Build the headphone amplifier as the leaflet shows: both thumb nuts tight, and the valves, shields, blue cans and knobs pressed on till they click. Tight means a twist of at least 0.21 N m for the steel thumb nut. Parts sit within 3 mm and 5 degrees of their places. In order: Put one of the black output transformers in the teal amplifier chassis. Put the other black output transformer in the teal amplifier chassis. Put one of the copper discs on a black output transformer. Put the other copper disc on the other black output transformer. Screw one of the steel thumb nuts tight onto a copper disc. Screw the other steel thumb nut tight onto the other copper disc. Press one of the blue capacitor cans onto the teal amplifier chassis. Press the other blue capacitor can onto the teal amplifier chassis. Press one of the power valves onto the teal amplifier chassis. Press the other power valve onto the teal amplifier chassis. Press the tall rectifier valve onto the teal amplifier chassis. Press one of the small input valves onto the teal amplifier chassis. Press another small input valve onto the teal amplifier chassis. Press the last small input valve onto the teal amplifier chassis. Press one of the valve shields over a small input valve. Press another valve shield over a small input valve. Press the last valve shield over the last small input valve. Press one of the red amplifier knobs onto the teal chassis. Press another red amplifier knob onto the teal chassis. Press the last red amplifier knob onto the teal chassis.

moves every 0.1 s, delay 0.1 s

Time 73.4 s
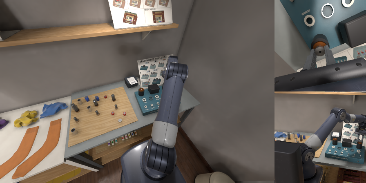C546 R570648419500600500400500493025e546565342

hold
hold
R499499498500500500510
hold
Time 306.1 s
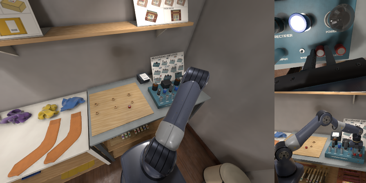C546 R608663397500600499588500548025e566567334

hold
hold
R499498499
R499490499
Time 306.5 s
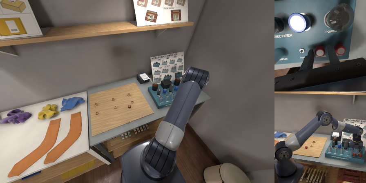C546 R608663397500600499588500548037e566567334

R497481497500500500507
R489477487
R479480474
R471488466500499500500
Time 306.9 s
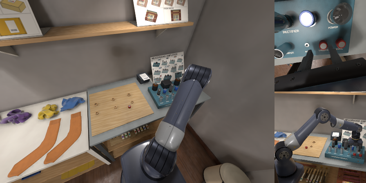C546 R604655392500600499588500548044e562558329

R466497462
R462502463
R460503465500499501500
R457503468
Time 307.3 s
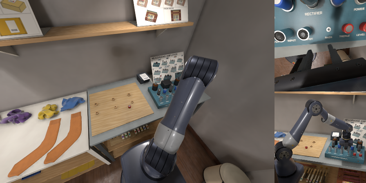C546 R588655376500600500587500550044e553545318

R455503473500499500500
R452504478
R450504482499499500500
R449504487499498501500
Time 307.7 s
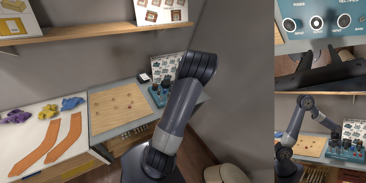C546 R567657366501600500586499551044e542538312

R449504491
R448503495
R447503499500499501500
R447504503
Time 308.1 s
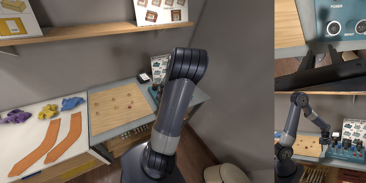C546 R547658364500600499585500552044e535536310

R447504505500499500500
R448503506
R448503506500499501500
R447504506
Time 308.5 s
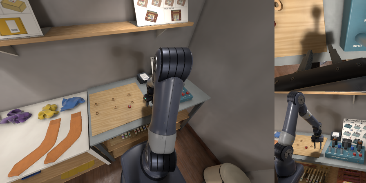C546 R522660366501600499584499554044e523537312

R447504506500499501500
R448503506500498501500
R449504506
R451504506
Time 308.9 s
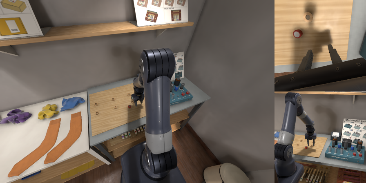C546 R499662369501600499583500555044e513539316

R455506505500499501500
R468510504
R483512502
R494508501
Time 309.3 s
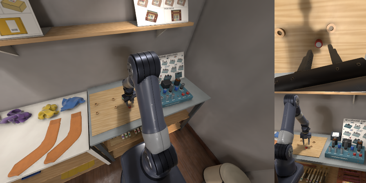C546 R485666371501600499583500556044e505543319

hold
hold
hold
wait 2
R502500500
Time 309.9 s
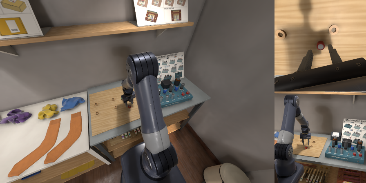C546 R484667371500600499583500556044e505544320

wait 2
R501499499
hold
R501501500
R501508500
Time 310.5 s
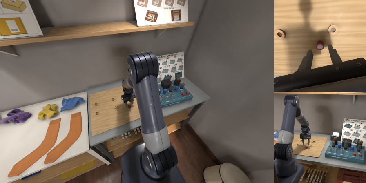C546 R485667371500600499583500556044e505544320

R500515499
R500517499
R500516499
R501511499
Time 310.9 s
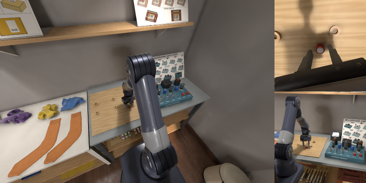C546 R484674371500600499583500556044e503547324

R501506499
hold
hold
R501499500500500500470
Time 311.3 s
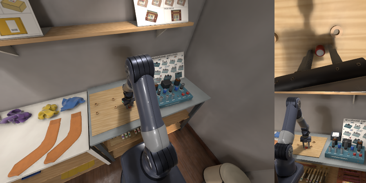C546 R484676371500600499583500556044e503548325

hold
hold
hold
hold
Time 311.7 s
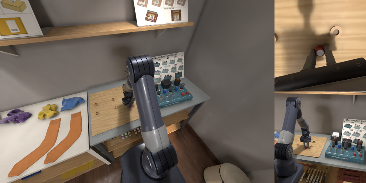C546 R485676371500600499583500556025e503548325

hold
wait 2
R501489499
R504478500
R518472503
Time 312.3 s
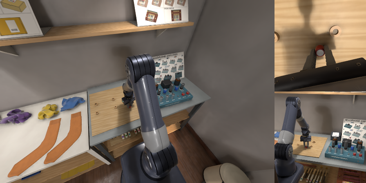C546 R485671371500600499583500556025e504546323

R533471506500501500500
R545474509
R550479510500501500500
R551482510
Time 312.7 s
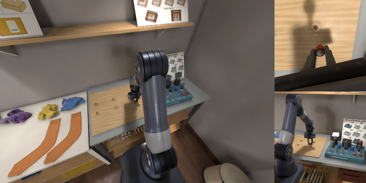C546 R503660374499600499584501555025e515540318

R552482510500501499500
R552482511500502499500
R551483510
R552482510501501499500
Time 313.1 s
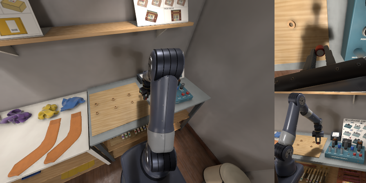C546 R522653379499600499585501553025e523539316

R552482510501501499500
R552483510500501499500
R552484510
R551485510500502500500
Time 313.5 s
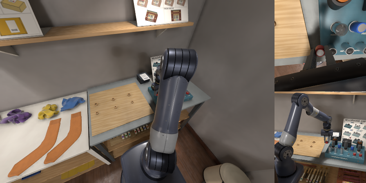C546 R548645384500600500585500552025e534539315

R552486510
R553488511500501499500
R553491511500501499500
R553496510500502499500
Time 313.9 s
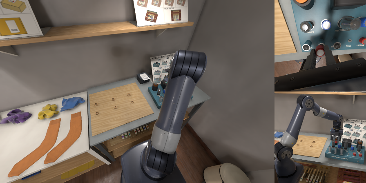C546 R568640388500600499586501551025e541541318

R552502510
R546510509
R539518508500501500500
R528528506
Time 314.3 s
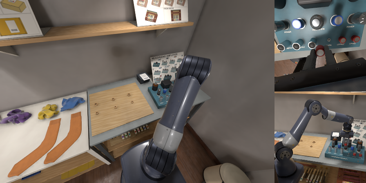C546 R589643392500600499587501549025e552548324

R519535503
R509531501
R502523500
R499512499
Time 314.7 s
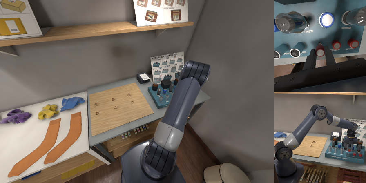C546 R596657394500600499587501549025e559558330

hold
hold
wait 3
R498499499
hold
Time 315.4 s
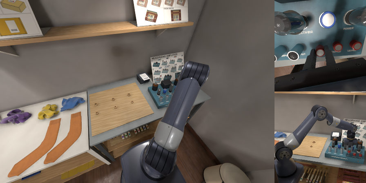C546 R596658393500600499587501549025e559558330

hold
hold
R500500499
R500502499
R500505499
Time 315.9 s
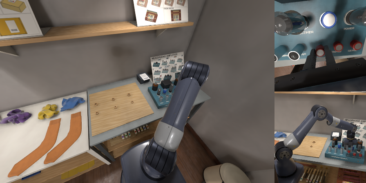C546 R596658393500600499587501549025e559558330

R500505499
R500505499
R500505499
R500505499
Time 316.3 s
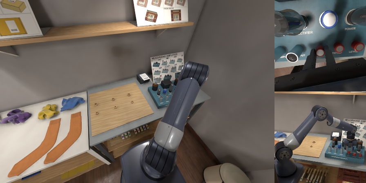C546 R596661393500600499587501549025e559559331

R499505499
R499505499
R499505500
R500506500
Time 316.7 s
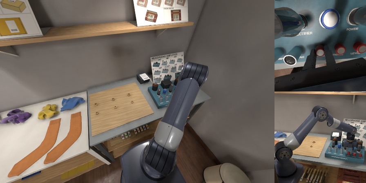C546 R596663393500600499587501549025e560560332

R500508500
R500511500
R499512500
R500500500
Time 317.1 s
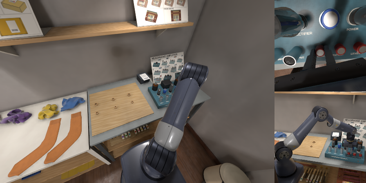C546 R596663394500600500587500549025e560560333

hold
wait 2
R500499500500500500500
hold
R500499500500500500512
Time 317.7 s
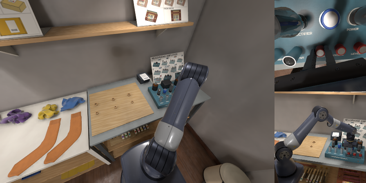C546 R596664393500600499587500548025e560560332

hold
R499499499
hold
R499496499
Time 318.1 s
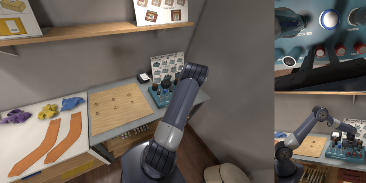C546 R596664393500600499587500548037e560560332

R500488499
R500478499
R500467499
R501460497500500500523
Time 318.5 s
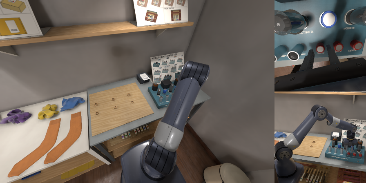C546 R596655393500600500587500548037e558556329

R502459491
R504461485
R506465479
R506471477
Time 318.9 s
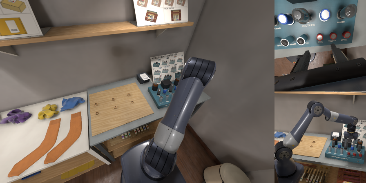C546 R597640389500600500587500548060e556550323

R505478480
R504485486
R502492493
hold
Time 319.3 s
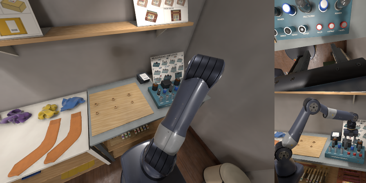C546 R600631381500600500588500548060e555544316

hold
hold
R500500499
hold
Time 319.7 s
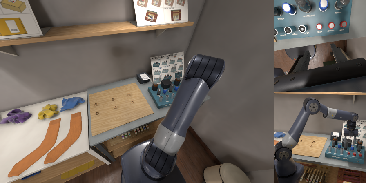C546 R600631381500600499588500548060e555544316

hold
hold
hold
hold
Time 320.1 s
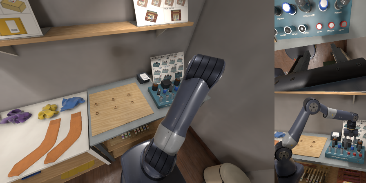C546 R600631381500600499588500548060e555544316

hold
hold
hold
hold
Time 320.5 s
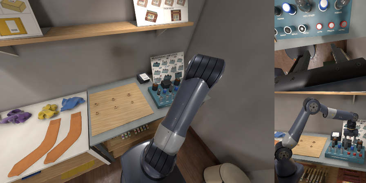C546 R600631381500600499588500548060e555544316

done
